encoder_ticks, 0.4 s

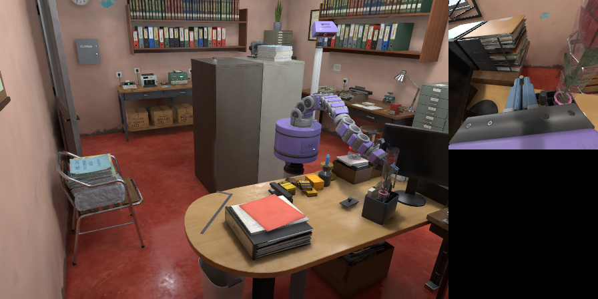R joints -14 26 20 7 68 13 88, 909 -88 246, 87 27 -41, 30 -95 0, 7. Torso joints 73. Base. Camera 1825 -1406 887, -85 37 -37, 40 92 0
1889,2342,2280,2132,2817,2190,3046,7,73,0,0,2048

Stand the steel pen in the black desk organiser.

1884,2346,2284,2131,2824,2192,3041,0,73,0,0,2048
